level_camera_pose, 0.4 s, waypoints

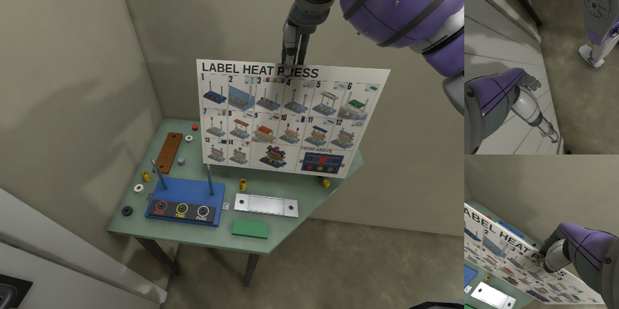R 124 246 452, -3 97 -24, 11 24 96, 0, tips 15 40 123, 20 52 126, 4 52 124, -12 53 121. L -295 918 -240, 2 76 -65, 31 -62 -72, 96, tips 15 12 123, 21 -106 124, 4 -106 125, -13 -107 122. Base. Head -18 50. Camera 1408, 0 77 64, 100 0 0
R531561363497597476511524596000t500500500i500500500m500500500r500500500 L426729190502576435531438428096t500500500i500500500m500500500r500500500 B500500500 E500500

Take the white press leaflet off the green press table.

R535560362497597476511524596001t505529485i499478489m500492496r501499499
